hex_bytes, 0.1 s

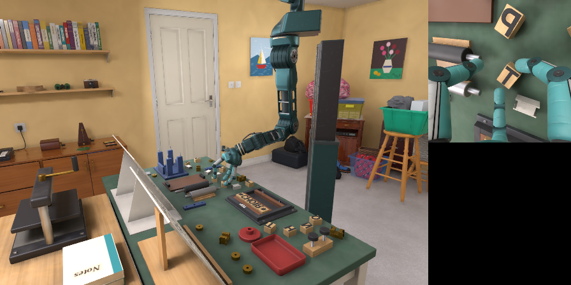R 24 488 1150, -44 90 -1, 90 44 2, 52, tips 0 -34 153, 30 17 152, -30 17 152. Base. Camera 526, -1 26 97, 100 3 0

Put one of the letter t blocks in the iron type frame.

800800800800800800A64800800800800800800800800800800800800
